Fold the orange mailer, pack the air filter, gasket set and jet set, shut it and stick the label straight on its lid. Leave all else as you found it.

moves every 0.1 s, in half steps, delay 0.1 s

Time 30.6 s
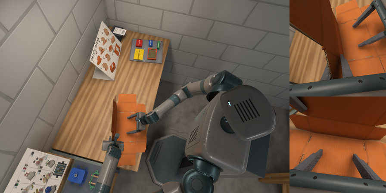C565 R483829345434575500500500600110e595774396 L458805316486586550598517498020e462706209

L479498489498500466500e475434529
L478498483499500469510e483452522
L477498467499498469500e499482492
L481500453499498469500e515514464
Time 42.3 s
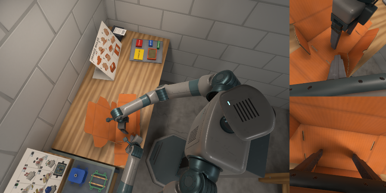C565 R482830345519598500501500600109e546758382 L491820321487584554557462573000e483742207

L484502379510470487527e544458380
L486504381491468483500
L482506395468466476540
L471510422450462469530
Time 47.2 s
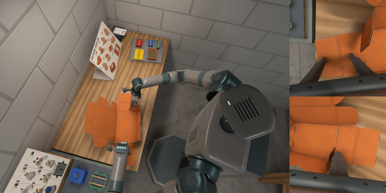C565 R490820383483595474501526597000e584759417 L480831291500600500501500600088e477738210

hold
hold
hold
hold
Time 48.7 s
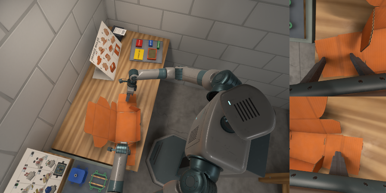C565 R477821397478591466501535594000e579755420 L480831291500600500501500600088e477738210

R351500526479506511500
R359500502481506511500
R374500483485504509500
R407500456
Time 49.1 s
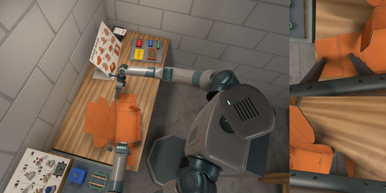C565 R454821401471584455501548588000e558749414 L480831291500600500501500600088e477738210

R443500436496502505500
R493500434
R536498444
R571498464
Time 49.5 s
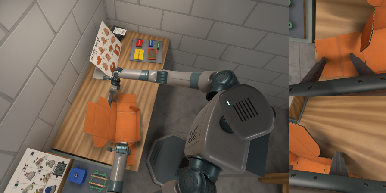C565 R446821392469582453501550587000e547747406 L480831291500600500501500600088e477738210

R595498475
R608508467
R602504463
R584500446
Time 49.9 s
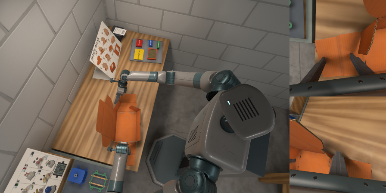C565 R460820387468582453501549587000e563756410 L480831291500600500501500600088e477738210

R563500428
R530500412
R503500404
R483500411
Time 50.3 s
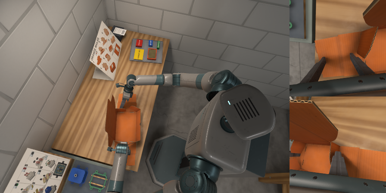C565 R469820376468582453501550587000e575761410 L480831291500600500501500600088e477738210

R477500432
R490500474
R509500525
R521500574
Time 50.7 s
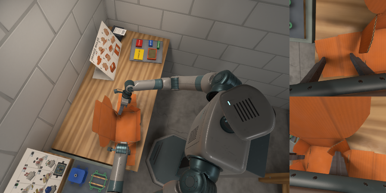C565 R467820366468582453501550587000e572764405 L480831291500600500501500600088e477738210

R525500608498500499516
R527498629510498490500
R529494633521494479540
R538492628538488467540
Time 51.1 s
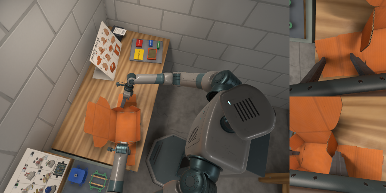C565 R471820384471584455501548588000e575761411 L480831291500600500501500600088e477738210

R548490621551486456540 L502520501
R547498602555488459540 L500510500500500500500
R538512585551492466536 L501496498500500500492
R526528558540496478500 L501488486503500500500
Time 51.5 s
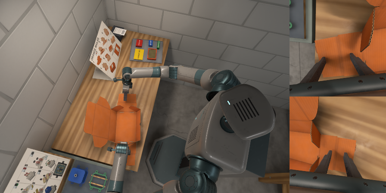C565 R478820402493597477502523597058e568751419 L479831291500600500501500600085e477738210

R513536535529498489500 L500484470504498501490
R508538516518498496500 L501484450509498502500
R505538504 L502488441512498501500
R504528501 L503494450
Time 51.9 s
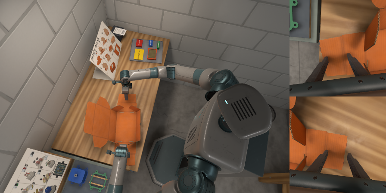C565 R479826409500600493502507600070e565750419 L479829286500600503500497600070e478736205

R501516498 L502498471
L500500490503500500500
hold
hold
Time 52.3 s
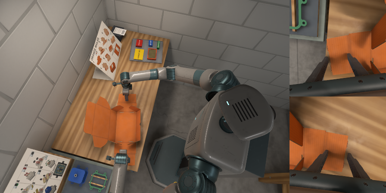C565 R480829408500600494502506600070e564750418 L479829281500600506500494600070e481733197

L503498500
hold
hold
R506498499 L504498498
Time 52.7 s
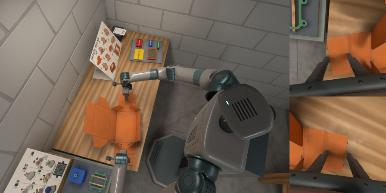C565 R480829408500600494502506600070e564750418 L479829280500600506500494600070e481733196

hold
hold
hold
R502508497 L502510501
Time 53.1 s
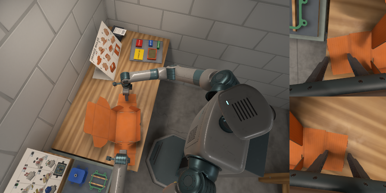C565 R480829408500600494502506600070e565751418 L479829280500600506500494600070e481733196

R504516495 L502518501
R503516490 L501518506
R501510488 L501510511
R501502486 L502504514
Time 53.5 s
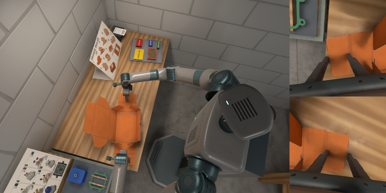C565 R480831408500600494502506600070e565751417 L479831281500600506500494600070e481734197

R502502484 L502502517
hold
hold
hold
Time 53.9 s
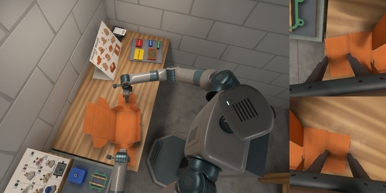C565 R480831406500600495502505600070e564752416 L479831282500600504499496600071e481735199

R502494494 L502494514
R502488491e496492505 L502488514
R503476490 L502476517
R501466486 L502464517e488484503
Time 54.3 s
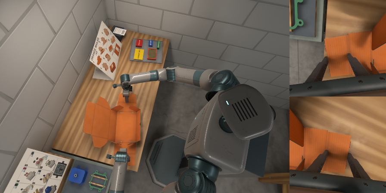C565 R480830406500600495502505600071e565752416 L479831282500600504500496600071e481735199

R501456478 L501454521
R501452473 L502448527
R500452467 L503448532
R501456463 L503452538
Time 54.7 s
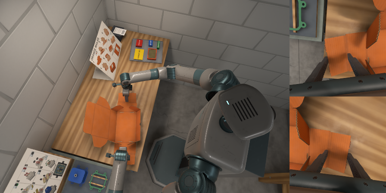C565 R480823405500600496502504600071e565750419 L479824284500600504500496600072e479732199

R501462460 L503458542
R501470463 L503466538
R501486488490500500500 L503482512508500499500
R503506520487500500500 L502504481512500501500
